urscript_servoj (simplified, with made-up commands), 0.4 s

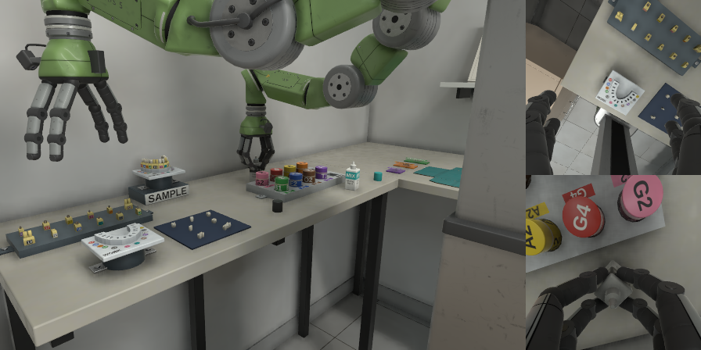R joints -1 27 4 69 137 123 65, 582 -192 53, 0 0 -100, 29 96 0, 8, tips 19 -13 146, 18 12 146, -18 12 145, -18 -11 146. L joints 26 -35 90 59 115 154 -150, 402 352 207, -1 0 -100, 52 -85 0, 126, tips 18 74 147, 18 -74 147, -18 -74 147, -18 74 147. Torso joints 831. Base. Camera -185 546 304, 68 -68 -26, -71 -71 1
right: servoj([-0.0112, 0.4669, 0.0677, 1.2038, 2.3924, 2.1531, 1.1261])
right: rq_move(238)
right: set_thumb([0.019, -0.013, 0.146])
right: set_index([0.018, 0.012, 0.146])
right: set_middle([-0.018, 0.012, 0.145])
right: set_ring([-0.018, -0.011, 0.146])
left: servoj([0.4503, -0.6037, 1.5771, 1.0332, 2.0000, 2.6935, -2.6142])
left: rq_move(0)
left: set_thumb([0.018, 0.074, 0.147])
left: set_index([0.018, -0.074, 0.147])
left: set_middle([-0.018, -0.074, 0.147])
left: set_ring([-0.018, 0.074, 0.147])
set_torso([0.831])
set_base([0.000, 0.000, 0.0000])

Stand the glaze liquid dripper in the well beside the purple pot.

right: servoj([-0.0091, 0.4475, 0.1159, 1.2414, 2.3258, 2.2602, 1.0574])
right: rq_move(255)
right: set_thumb([0.019, -0.003, 0.142])
right: set_index([0.018, -0.004, 0.139])
right: set_middle([-0.018, -0.001, 0.140])
right: set_ring([-0.018, 0.005, 0.139])
left: servoj([0.4507, -0.6047, 1.5772, 1.0342, 2.0002, 2.6934, -2.6144])
